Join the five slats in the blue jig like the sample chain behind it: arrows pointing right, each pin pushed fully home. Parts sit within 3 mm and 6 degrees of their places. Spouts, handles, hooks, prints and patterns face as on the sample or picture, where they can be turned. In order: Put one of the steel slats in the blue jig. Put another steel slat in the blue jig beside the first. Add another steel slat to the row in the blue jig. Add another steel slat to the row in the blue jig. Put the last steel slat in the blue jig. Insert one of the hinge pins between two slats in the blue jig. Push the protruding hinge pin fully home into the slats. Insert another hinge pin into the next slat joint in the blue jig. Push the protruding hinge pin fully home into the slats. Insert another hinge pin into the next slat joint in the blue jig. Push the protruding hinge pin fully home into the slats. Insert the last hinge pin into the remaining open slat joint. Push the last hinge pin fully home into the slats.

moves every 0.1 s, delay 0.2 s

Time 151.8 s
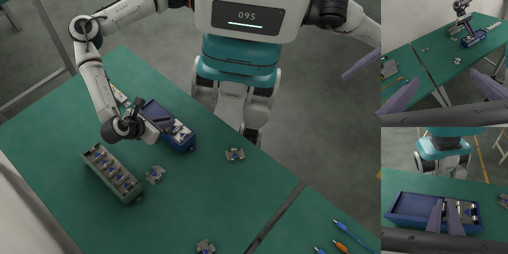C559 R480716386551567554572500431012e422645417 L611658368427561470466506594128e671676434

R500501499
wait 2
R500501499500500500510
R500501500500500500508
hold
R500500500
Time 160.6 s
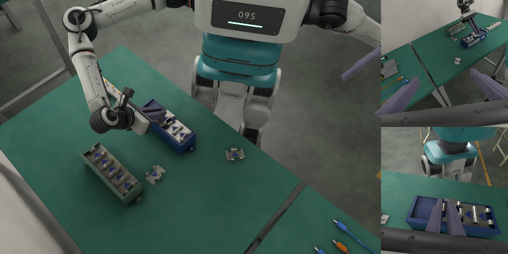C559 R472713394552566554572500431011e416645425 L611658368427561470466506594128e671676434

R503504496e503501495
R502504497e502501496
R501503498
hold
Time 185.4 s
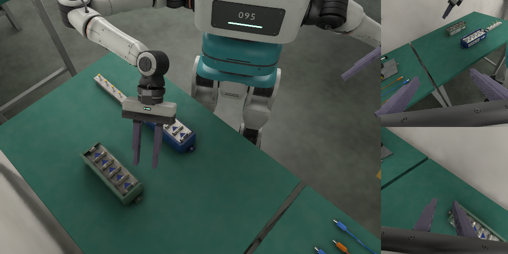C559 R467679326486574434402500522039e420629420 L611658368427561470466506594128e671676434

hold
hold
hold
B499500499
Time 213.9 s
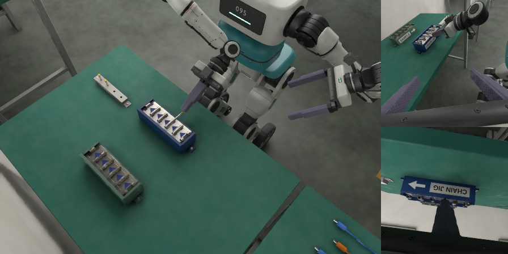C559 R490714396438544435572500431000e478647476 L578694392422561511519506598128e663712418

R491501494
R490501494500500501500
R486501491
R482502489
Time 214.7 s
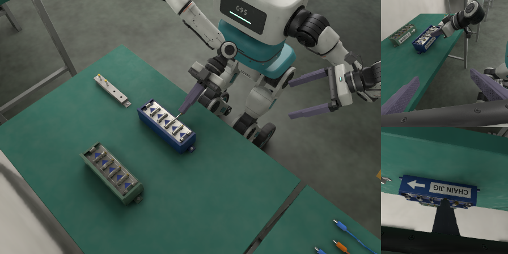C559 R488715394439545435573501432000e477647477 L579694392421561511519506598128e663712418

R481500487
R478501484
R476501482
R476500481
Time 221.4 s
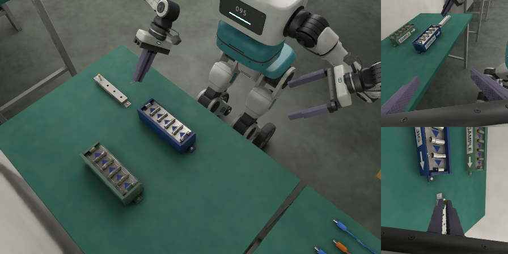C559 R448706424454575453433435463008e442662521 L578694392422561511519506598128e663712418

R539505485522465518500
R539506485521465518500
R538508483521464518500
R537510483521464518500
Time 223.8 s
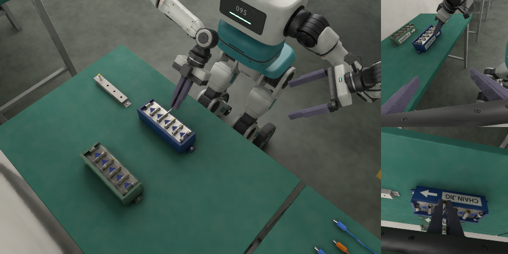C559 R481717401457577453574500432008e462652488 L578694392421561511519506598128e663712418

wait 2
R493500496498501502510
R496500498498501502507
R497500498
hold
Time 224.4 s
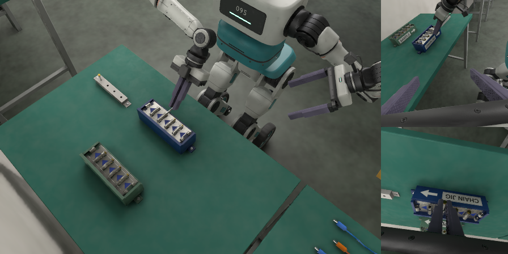C559 R481716400458579455574500432008e461652488 L578694392421561511519506598128e663712418

hold
hold
hold
hold
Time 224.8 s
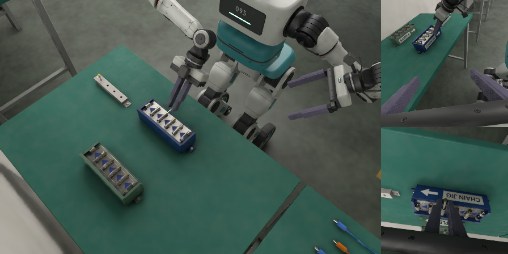C559 R480716400457578454573500432015e461652488 L578694392422561511519506598128e663712418

R507498507495501505500
R512496512491501509485e507489498
R509497509489501510500
R502499502489501510500
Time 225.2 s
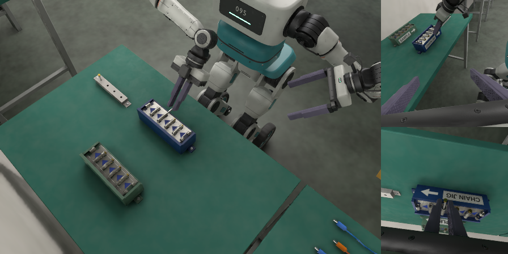C559 R481716401454575452573500431015e462652488 L578694392422561511519506598128e663712418

R499500499490500510500
R499499499491500509500
R499499499490500509500
R499500499491500509500
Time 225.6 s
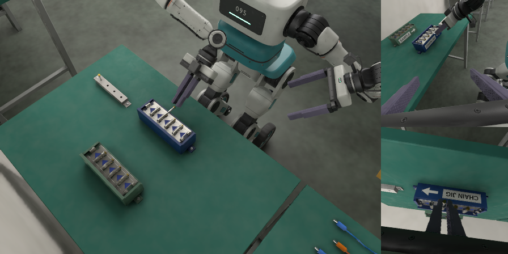C559 R483715403444558442572500431000e465649485 L578694392422561511519506598128e663712418

R500500499494500506500
R500500500498500502500
hold
hold
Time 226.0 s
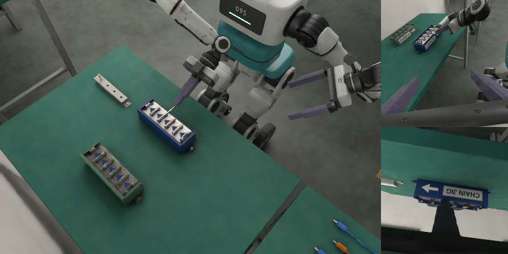C559 R483715403438544435572500431000e468651482 L578694392422561511519506598128e663712418

R497500497
R493500494
R491499493
R490498493
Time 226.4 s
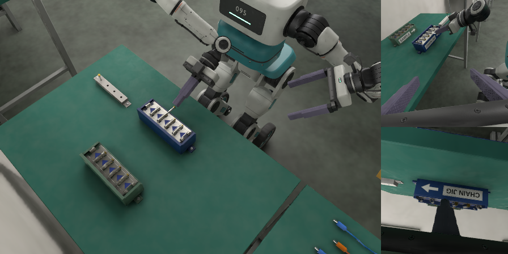C559 R483715403438544435572500431000e468651482 L578694392422561511519506598128e663712418

R486498491
R482499489
R482499489
hold
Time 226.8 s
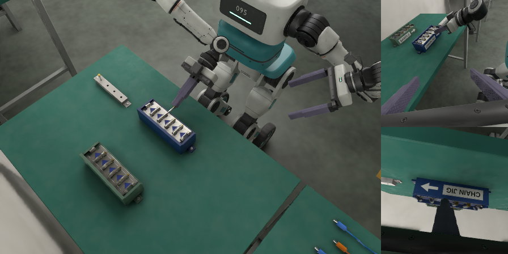C559 R482715401439545435573500432000e467651483 L579694392421561511519506598128e663712418

hold
hold
R481501486
R478501483
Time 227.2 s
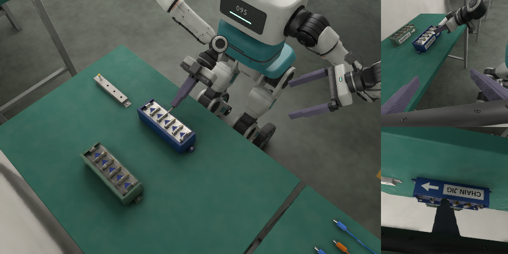C559 R481715401440546435573500432000e467650483 L579694392421561511519506598128e663712418

R475501481
R474501479
R473502478
R473502479
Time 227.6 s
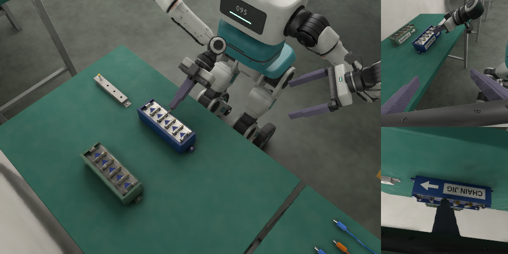C559 R479715399440546435573500432000e466651484 L579694392421561511519506598128e663712418

R475502482
R476503485
hold
hold
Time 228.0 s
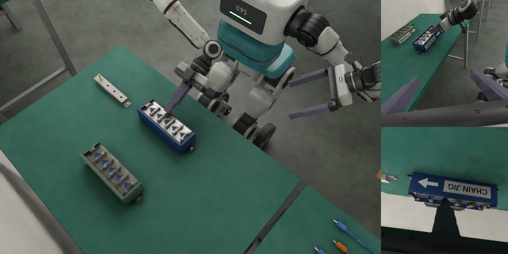C559 R475715395440546435573500432000e466652484 L579694392421561511519506598128e663712418

hold
R492500497
R502497506497503501500
R499492512492507493500
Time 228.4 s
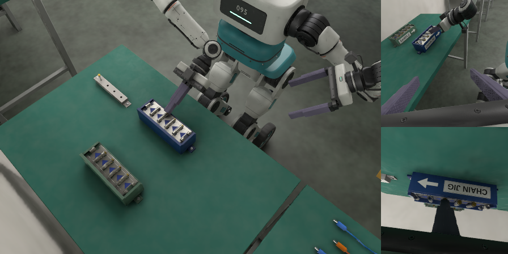C559 R475715395440546435574500432000e466652484 L579694392421561511519506598128e663712418

R490485515486512484500
R475484518481517476500
R466487522477520471540
R463489525476522469500
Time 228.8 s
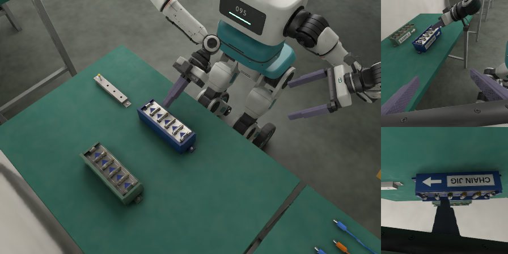C559 R474711399438546436565484426000e462652487 L578694392422561511519506598128e663712417

R463491525476523469500
R462494524476524469500
R462497525476525470500
R462498525477526470500
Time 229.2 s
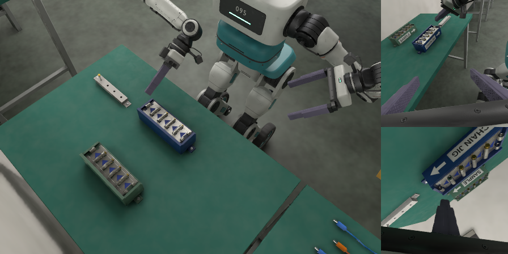C559 R456706410440552439514432428005e448658504 L578694392421561511519506598128e663712418

R462499525477526471500
R461500525477527471500
R462502525477527471500
R462504525478528472500e497512534
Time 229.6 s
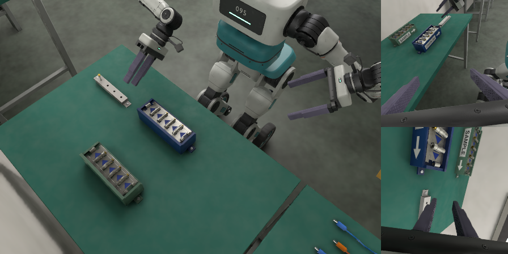C559 R440705421442558443456419462040e441668523 L578694392421561511519506598128e663712418

R462506525478529473500
R462507524478529473500
R463509524478530473500
R467511523479530474500
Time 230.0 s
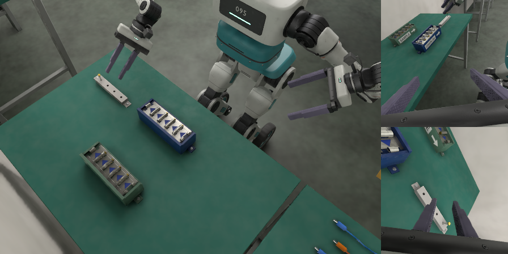C559 R425707431444563446422437507040e439674538 L578694392422561511519506598128e663713418

R472513519480530475500
R479513514483526479500
R486512509488519485500
R493507504493510492500
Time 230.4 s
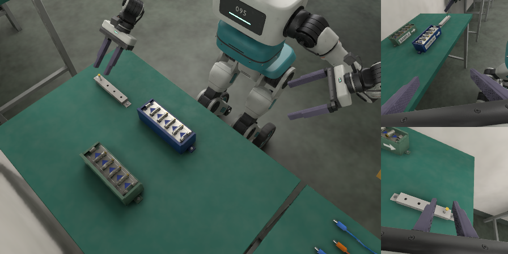C559 R409712442447568450423486562040e440680548 L578694392422561511519506598128e663712417

hold
R500499500500501500500
R500499500
hold
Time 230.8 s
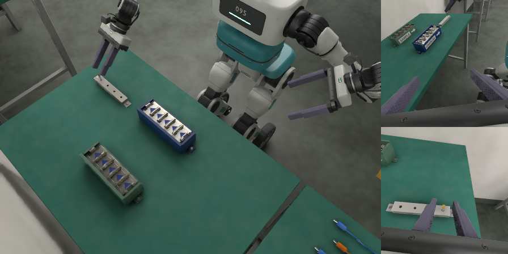C559 R407715443448570451431500573040e440682550 L578694392422561511519506598128e663712417

R500501500500500500482
R500506500
R500511500
R500513500
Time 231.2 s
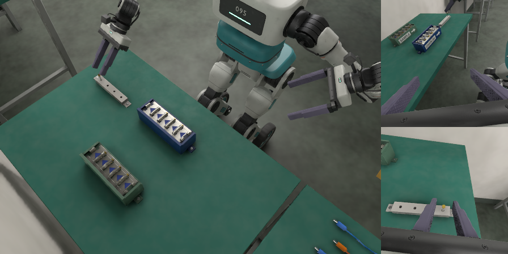C559 R407715443448570451432500573040e440681550 L578694392422561511519506598128e663712417

R500513500e500499501
R500510500e500498501
R500506500e501503502
R501504500e501503502
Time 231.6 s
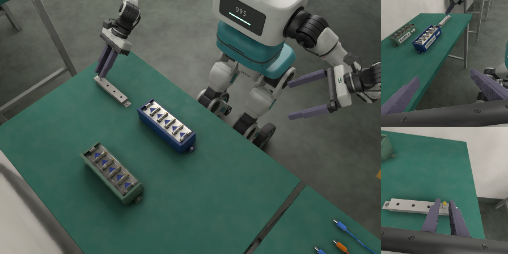C559 R407720443448570451432500573022e440682551 L578695392422561511519506598128e663713417

hold
hold
R500499500500500500478
hold
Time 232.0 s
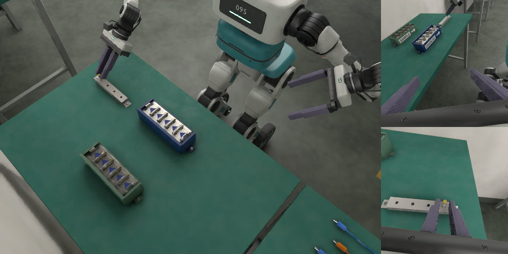C559 R407722443448570451432500573022e441683551 L578695392422561511519506598128e663712418

hold
hold
hold
hold
hold
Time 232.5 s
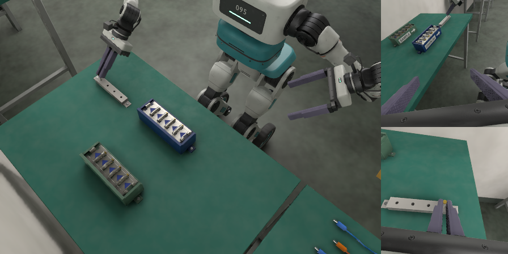C559 R407722443448570451432500573008e441683551 L578694392422561511519506598128e663712418

hold
R500495500
R500489500
R500481500
R501477499502498501500
R509479496507491505500
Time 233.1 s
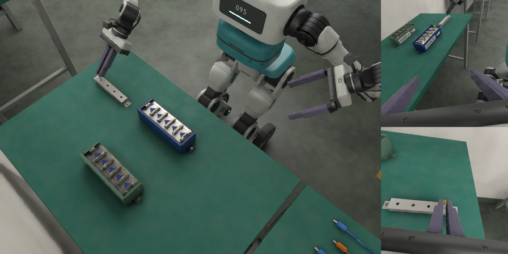C559 R407720443448570451432500573008e440682551 L578694392422561511519506598128e663712418

R518483493513483511500
R529487490519475516500
R536489487523470518500
R539492486524467519500
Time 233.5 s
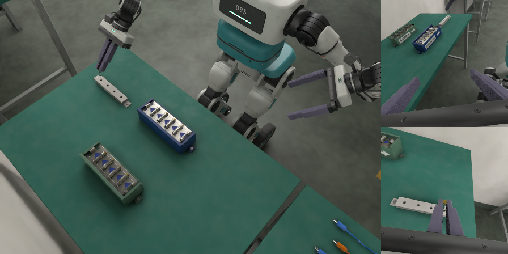C559 R411711442449570451423487562008e440679548 L578694392422561511519506598128e663712418

R540495486524466519500e499485478
R540497486524466520500e500482476
R540498486524466520500
R541500486523466519500
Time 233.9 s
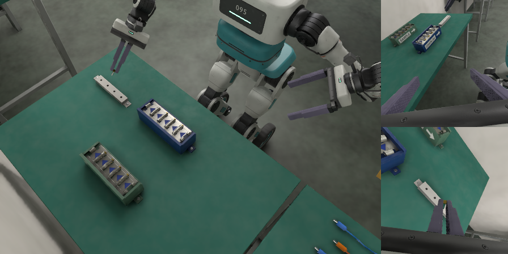C559 R427707436451573452414450510008e439673538 L578694392422561511519506598128e663712418

R540501485523466518500
R540502485523465518500
R540503485523464518500
R540505484522464518500
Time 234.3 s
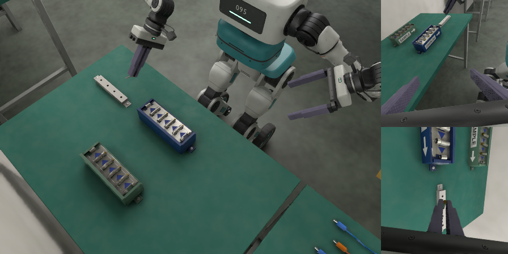C559 R445706430453576454443435451008e440666526 L578694392422561511519506598128e663712418

R539506484521464518500
R538508483521464518500
R537510483521464518500
R533511483520463517500
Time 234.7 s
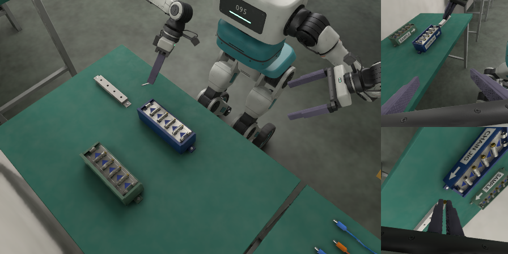C559 R462708423456578456498450413008e445660511 L578694392422561511519506598128e663712418

R528513484520464516500
R519512487516470514500
R512510490512477511500
R505506495507487506500
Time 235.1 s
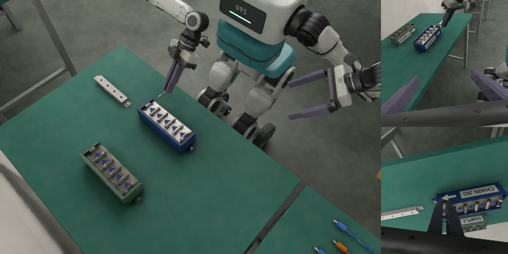C559 R476713415459581458555485418008e452656498 L578694392422561511519506598128e663712418

R501502498
hold
hold
R496497496
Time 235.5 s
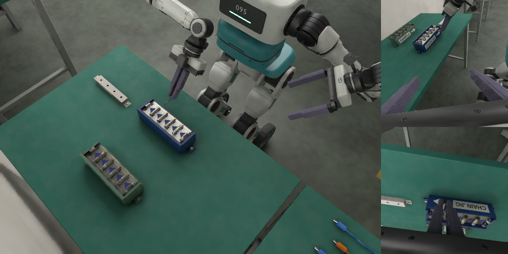C559 R480716413460582459572500431008e455655494 L578694392422561511519506598128e663712418

R492495492
R490497490
R490500490
R492502491
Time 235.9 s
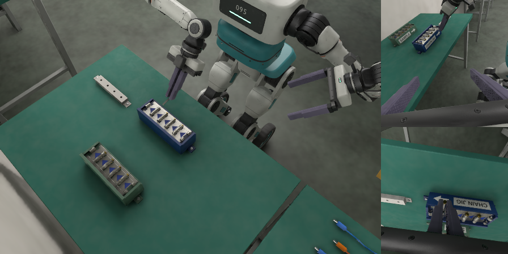C559 R477715410460582459572500431008e455655495 L578694392422561511519506598128e663712418

R494502493499500501500
R495503496495500505500
R495503497492500508500
R491501495495500504500
